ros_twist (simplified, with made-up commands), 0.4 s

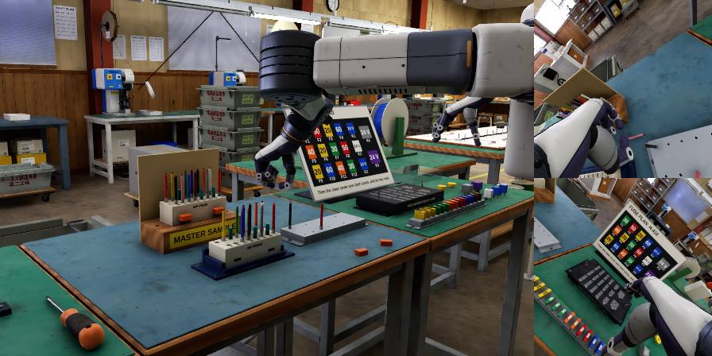R 356 -471 209, 0 0 -100, 100 0 0, 96, tips 15 -12 123, 21 106 124, 4 106 125, -13 107 122, -28 104 102. L 612 59 113, -7 3 -100, -100 -5 7, 4, tips 18 -33 105, 18 -60 106, 6 -43 72, -10 -40 65, -22 -39 58. Base. Camera -24 963 372, 58 -79 -20, -80 -59 2

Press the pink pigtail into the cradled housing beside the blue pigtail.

right_twist: {linear: {x: 0.000, y: 0.000, z: 0.000}, angular: {x: 0.00, y: 0.00, z: 0.00}}
right_gripper: {position: 0.096}
right_thumb: {thumb_x: 0.000, thumb_y: 0.000, thumb_z: 0.000}
right_index: {index_x: 0.000, index_y: 0.000, index_z: 0.000}
right_middle: {middle_x: 0.000, middle_y: 0.000, middle_z: 0.000}
right_ring: {ring_x: 0.000, ring_y: 0.000, ring_z: 0.000}
right_little: {little_x: 0.000, little_y: 0.000, little_z: 0.000}
left_twist: {linear: {x: 0.028, y: 0.026, z: -0.016}, angular: {x: -0.08, y: -0.19, z: -0.49}}
left_gripper: {position: 0.009}
left_thumb: {thumb_x: -0.001, thumb_y: 0.009, thumb_z: 0.004}
left_index: {index_x: -0.001, index_y: -0.010, index_z: 0.005}
left_middle: {middle_x: -0.001, middle_y: 0.000, middle_z: 0.006}
left_ring: {ring_x: 0.002, ring_y: 0.001, ring_z: 0.002}
left_little: {little_x: 0.000, little_y: 0.002, little_z: 0.003}
cmd_vel: {linear: {x: 0.000, y: 0.000}, angular: {z: 0.000}}
